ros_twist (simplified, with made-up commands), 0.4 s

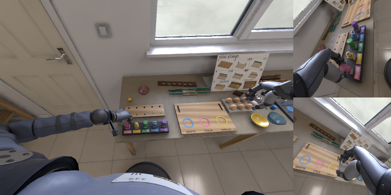R 439 -380 1142, 0 0 -100, 100 0 0, 29, tips 15 25 124, 23 69 125, 6 69 125, -10 40 66, -22 39 59. L 379 179 872, -2 -1 -100, -77 63 1, 19, tips 15 -29 124, 24 -62 125, 5 -63 125, -9 -40 61, -21 -39 55. Base. Head 9 53. Camera 123 12 1505, 60 9 -79, 15 -99 0

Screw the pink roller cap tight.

right_twist: {linear: {x: 0.000, y: 0.000, z: 0.000}, angular: {x: 0.00, y: 0.00, z: 0.00}}
right_gripper: {position: 0.029}
right_thumb: {thumb_x: 0.000, thumb_y: 0.000, thumb_z: 0.000}
right_index: {index_x: 0.000, index_y: 0.000, index_z: 0.000}
right_middle: {middle_x: 0.000, middle_y: 0.000, middle_z: 0.000}
right_ring: {ring_x: 0.000, ring_y: 0.000, ring_z: 0.000}
right_little: {little_x: 0.000, little_y: 0.000, little_z: 0.000}
left_twist: {linear: {x: 0.000, y: -0.001, z: 0.000}, angular: {x: 0.00, y: 0.00, z: -1.31}}
left_gripper: {position: 0.004}
left_thumb: {thumb_x: 0.000, thumb_y: 0.000, thumb_z: 0.000}
left_index: {index_x: 0.000, index_y: 0.000, index_z: 0.000}
left_middle: {middle_x: 0.000, middle_y: 0.000, middle_z: 0.000}
left_ring: {ring_x: -0.001, ring_y: -0.001, ring_z: -0.006}
left_little: {little_x: 0.000, little_y: -0.003, little_z: -0.003}
cmd_vel: {linear: {x: 0.000, y: 0.000}, angular: {z: 0.000}}
head: {pan: 0.00, tilt: 0.00}
